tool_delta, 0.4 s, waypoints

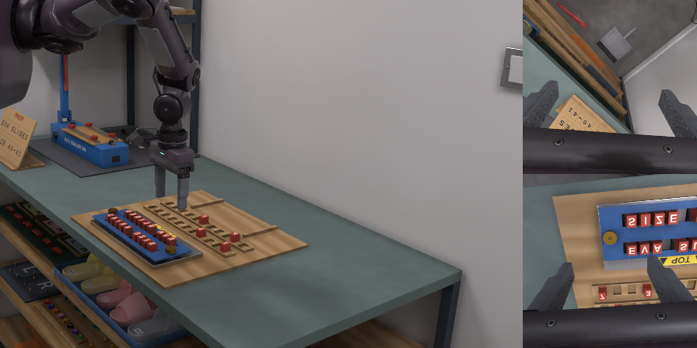R -174 516 1396, 0 100 0, -63 0 77, 80. L -895 319 1827, 0 100 0, -99 0 13, 110. Base. Camera 683, 2 31 95, 100 -5 0

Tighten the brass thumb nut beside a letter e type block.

done
